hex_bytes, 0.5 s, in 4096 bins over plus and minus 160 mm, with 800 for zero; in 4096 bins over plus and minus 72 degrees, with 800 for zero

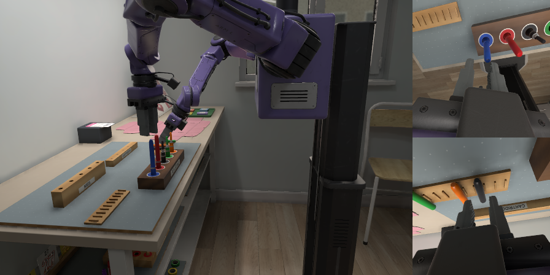R -182 320 1157, -57 82 8, -14 0 -99, 26. L -167 199 818, 0 100 0, 51 0 86, 24. Base. Camera 1183, -1 26 96, 100 3 0

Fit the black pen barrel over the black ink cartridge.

85B7FA88F8087FF809B9A800800800800800800BD4800800800
